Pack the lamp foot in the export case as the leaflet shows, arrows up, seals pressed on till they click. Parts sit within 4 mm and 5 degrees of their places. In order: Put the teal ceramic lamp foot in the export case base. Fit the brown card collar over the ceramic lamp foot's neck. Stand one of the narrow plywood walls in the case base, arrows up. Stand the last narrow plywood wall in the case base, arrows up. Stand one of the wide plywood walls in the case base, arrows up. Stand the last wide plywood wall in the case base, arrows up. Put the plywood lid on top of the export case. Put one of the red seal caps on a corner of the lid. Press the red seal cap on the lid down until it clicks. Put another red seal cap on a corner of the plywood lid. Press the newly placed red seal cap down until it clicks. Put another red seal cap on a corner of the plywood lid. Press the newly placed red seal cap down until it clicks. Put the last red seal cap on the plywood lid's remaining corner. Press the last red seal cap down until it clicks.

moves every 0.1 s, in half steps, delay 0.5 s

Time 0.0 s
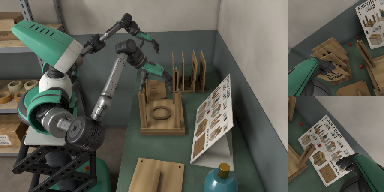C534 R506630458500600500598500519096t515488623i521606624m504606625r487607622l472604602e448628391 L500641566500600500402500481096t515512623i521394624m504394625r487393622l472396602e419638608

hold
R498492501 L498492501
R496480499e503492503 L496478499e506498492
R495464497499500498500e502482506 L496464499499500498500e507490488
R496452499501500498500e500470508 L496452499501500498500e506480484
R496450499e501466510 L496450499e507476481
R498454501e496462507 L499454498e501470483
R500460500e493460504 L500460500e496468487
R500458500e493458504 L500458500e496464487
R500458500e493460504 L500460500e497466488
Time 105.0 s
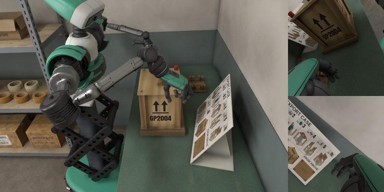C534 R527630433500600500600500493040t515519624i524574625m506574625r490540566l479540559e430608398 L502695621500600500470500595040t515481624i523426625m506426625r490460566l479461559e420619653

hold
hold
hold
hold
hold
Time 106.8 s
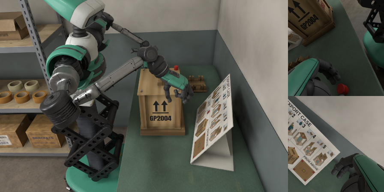C534 R527630433500600500600500493040t515519624i524574625m506574625r490540566l479540559e430608398 L497718635500600500482500598027t515474624i523432625m506434625r490460566l479461559e431617653

Lt500501500i500504500m500505500
Lt500499500i501500500m500501500
Lt500493498i500501499m500501498r500500499l500500499
Lt501487497i499502499m500502498r500500497l500500497
Lt501491498l501500497
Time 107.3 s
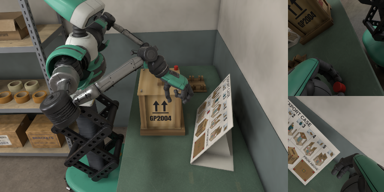C534 R527630433500600500600500493040t515519624i524574625m506574625r490540566l479540559e430608398 L497720635500600500482500598017t515471624i523437625m506440625r490460566l479461559e433617653

Li499504499m500504499r500500497
L500496500r500500497l501499498
L499478496t500494498l500500498
L499456488500502500500t500493498r500500497l500500498
L498440463500506500500r499500497l500500498
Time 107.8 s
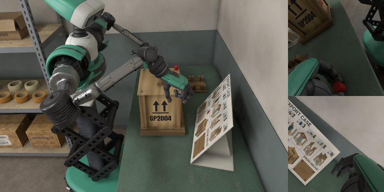C534 R527630433500600500600500493040t515519624i524574625m506574625r490540566l479540559e430608398 L497720635500600500482500598015t515469624i523437625m506440625r490460563l479461557e433617653

L498430436498512501500t500492498l500499498
L498426421498514501500i500505499m499505498r500499497l500499498
L500426419500514500500t500490498r500499498l500499498
L498428420501514502500t500490497
L498428420499516502500t501489497i499506498m500506498r500499499l500499499
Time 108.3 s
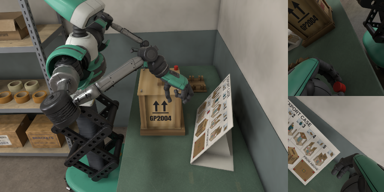C534 R527630433500600500600500493040t515519624i524574625m506574625r490540566l479540559e430608398 L496711631500600501484499599015t515469624i523438625m507441625r490460559l479460554e427617654

L498428421498516501500
L498428421500514500500
L498426420498514501500r499498499
L498426420498514501500
L498428420498514501500
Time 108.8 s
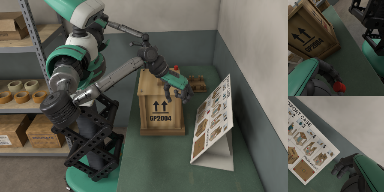C534 R527630433500600500600500493040t515519624i524574625m506574625r490540566l479540559e430608398 L496691609500600501498499600014t515468624i524438625m506441625r490459557l478459551e423615654

L498428420498516501500
L498428420500516500500
L498430420500516500500
L499432415498516501500
L498436413498514501500
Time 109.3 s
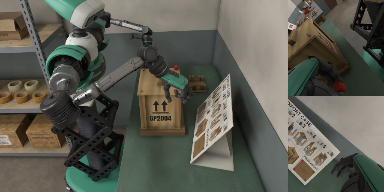C534 R527630433500600500600500493040t515519624i524574625m506574625r490540566l479540559e430608398 L496671587500600501511499599014t515469624i524438625m506442625r490457556l478458551e431614654

L498446411500512500500e582466468
L498456411500512500500
L498472428498510501500
L499486452498506501500
L500496479
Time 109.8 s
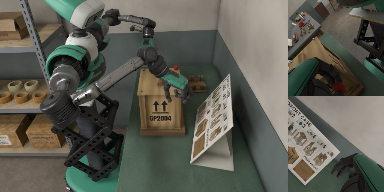C534 R527630433500600500600500493040t515519624i524574625m506574625r490540566l479540559e430608398 L495652564500600501526499597014t515469624i524438625m506442625r490457556l478458551e450609650

hold
L500500500
hold
hold
L498504501
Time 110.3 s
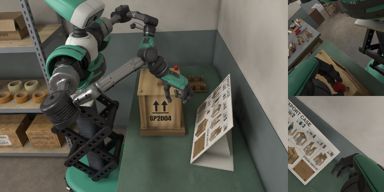C534 R527630433500600500600500493040t515519624i524574625m506574625r490540566l479540559e430608398 L495646548500600501533499594014t515469624i524438625m506442625r490457556l478458551e464603642

L498508499
L498510499
L498510499
L499510498
L499510498
L498510499
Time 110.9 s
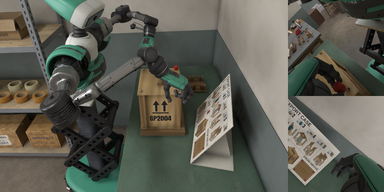C534 R527630433500600500600500493040t515519624i524574625m506574625r490540566l479540559e430608398 L495646548500600501533499594014t515469624i524438625m506442625r490457556l478458551e464604642

L498510499
L500510500
L500510500
L500510500
L500510500
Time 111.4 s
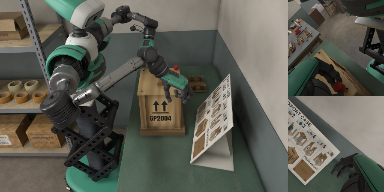C534 R527630433500600500600500493040t515519624i524574625m506574625r490540566l479540559e430608398 L494649547500600501533499594014t515469624i524438625m506442625r490457556l478458551e465605642

L500510500
L498510501
Lt501493499i499505499m500504498
hold
Lt502491498
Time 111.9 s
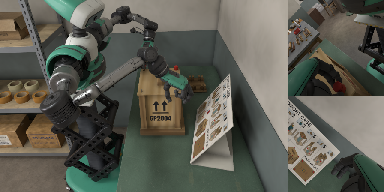C534 R527630433500600500600500493040t515519624i524574625m506574625r490540566l479540559e430608398 L494652547500600501533499594014t515469624i524438625m506442625r490457556l478458551e465606642

Lt502492498i499504499
Lt501494498i499503499m500502499
L500498500t500498500i500501500m500501500
L500496500t500501500i500499500m500499500
L500494500t500501500i500499500m500499500
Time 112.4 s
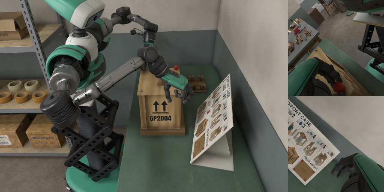C534 R527630433500600500600500493040t515519624i524574625m506574625r490540566l479540559e430608398 L494654547500600501533499594014t515470625i524439625m506442625r490457556l478458551e465606642

L500492500t500502500i500498500m500498500
L500480500t500502500i500497500m500497500
L499468496t500505500i500495500m500493500r500501501l500501501
L491470477t500509500i500490500m500487500l500500503
L488482460i500491500m500488500r500502506l500501503e526480480
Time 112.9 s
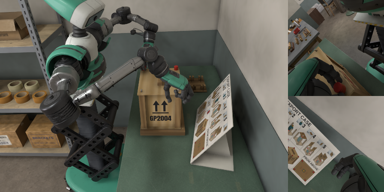C534 R527630433500600500600500493040t515519624i524574625m506574625r490540566l479540559e430608398 L494653547500600501533499594017t515471625i524438626m506441625r490457556l478458551e465606642

L490500465r500501504l501502506
L495514481498500501500r500502507
L498522494l500500503
L500520500r500501504l500500502
L499524502
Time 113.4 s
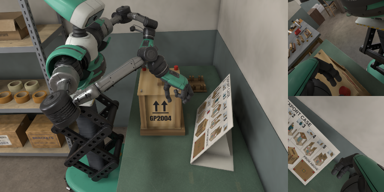C534 R526630433500600500600500493040t515519624i524574625m506574625r490540566l479540559e430608398 L493647544500600500533499594033t515478625i524430626m506431625r490458557l478459553e468603639

L498530501l501500501
L501530502t501500500l501500501
Lt501499500
hold
Lt501499501
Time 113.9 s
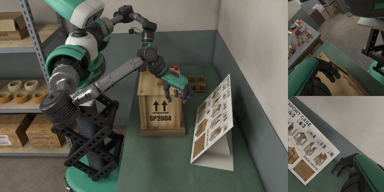C534 R526630433500600500600500493040t515519624i524574625m506574625r490540566l479540559e430608398 L492650540501600500533500594040t515481624i524426626m506426625r490460565l478460558e469603638

L501526502
L500516500t501499502
L499502502
L501480502
L500460500
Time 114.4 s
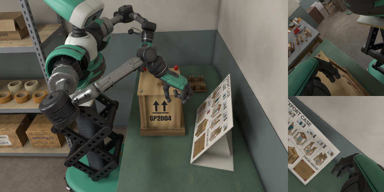C534 R526630433500600500600500493040t515519624i524574625m506574625r490540566l479540559e430608398 L492650540502600502533497595040t515481623i524426626m506426625r490460566l479461559e470603638

L498456501
L498468501t500501500
L500484500e500490500
Lt499501499e497490497
L500500500
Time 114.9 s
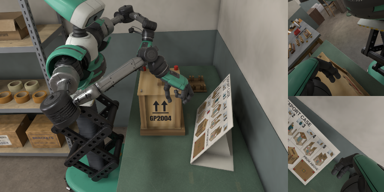C534 R527630433500600500600500493040t515519624i524574625m506574625r490540566l479540559e430608398 L492646540500600501533499594039t516480625i524426626m506426625r490460566l479461559e470603638

hold
hold
hold
B500500497
B499501490
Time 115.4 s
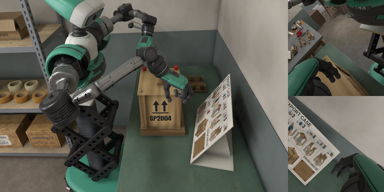C534 R527630433500600500600500493040t515519624i524574625m506574625r490540566l479540559e430607398 L492642540500600500533500594040t515481624i524426626m506426625r490460566l479461559e469600638

B498501478
B497502467
B496503456
B495503447
B494503439
B493504433
B493505427
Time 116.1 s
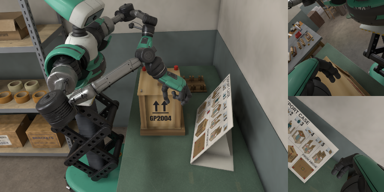C534 R522630428500600500599500488040t515519624i524574625m506574625r490540566l479540559e421607398 L492642537500600500537500593040t515481624i524426626m506426625r490460566l479461559e475600635

B493505424
B493505423
B493505424
B493505425
B494504429
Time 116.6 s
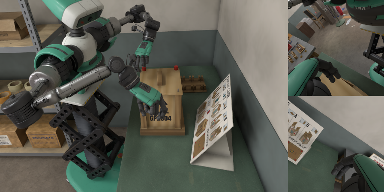C534 R494630408500600500594500466040t515519624i524574625m506574625r490540566l479540559e388607402 L490642521500600500557500582040t515481624i524426626m506426625r490460566l479461559e496600619

B494504435
B494504442
B495503451
B497502460
B498502471
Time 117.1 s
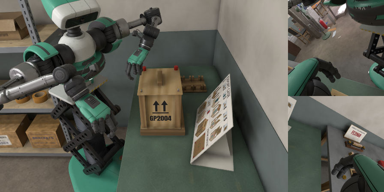C534 R454630393500600500580500441040t515519624i524574625m506574625r490540566l479540559e350608417 L481642502500600500578500562040t515481624i524426626m506426625r490460566l479461559e516600594

B498501482
hold
hold
hold
hold
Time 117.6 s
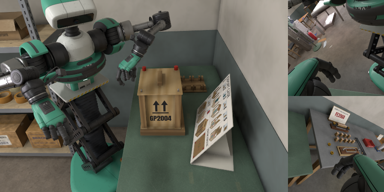C534 R425630389500600500568500426040t515519624i524574625m506574625r490540566l479540559e330608431 L473641491500600500589500546040t515481624i524426626m506426625r490460566l479461559e524600577

L517500510500494500500
L540500522500486500500
L562500534500476500500
L579498544500470500500
L589498550500466500500
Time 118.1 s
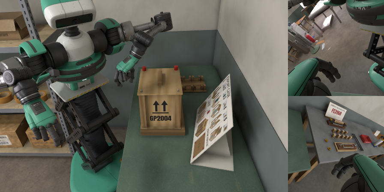C534 R422630389500600500566500425040t515519624i524574625m506574625r490540566l479540559e328608432 L472642490500600500590500544040t515481624i524426626m506426625r490460566l479461559e524600576

L591500549500466500500
L591500549502466499500
L591500549502466499500
L589500550502466499500
L589500550501466498500
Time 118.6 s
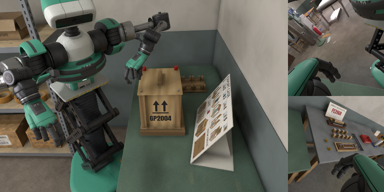C534 R422630389500600500566500425040t515519624i524574625m506574625r490540566l479540559e328608432 L487642498500600500579501561040t515481624i524426626m506426625r490460566l479461559e519606595

L589500550501466498500
L591500549500466500500
Re500498500 L591502549500466500500e478516525
L588506548502466499500
L588514548502466499500
